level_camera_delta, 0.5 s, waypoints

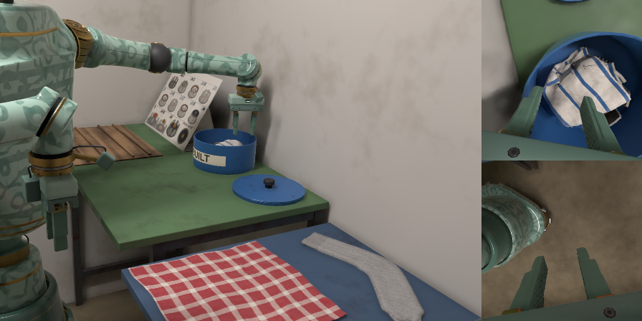R -283 400 718, 0 100 0, 56 0 -83, 36. L 39 414 1529, 0 100 0, -98 0 -21, 46. Base. Camera 537, 2 32 95, 100 -7 0

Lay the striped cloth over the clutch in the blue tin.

R500500500 L450499496500569500500 B500500500
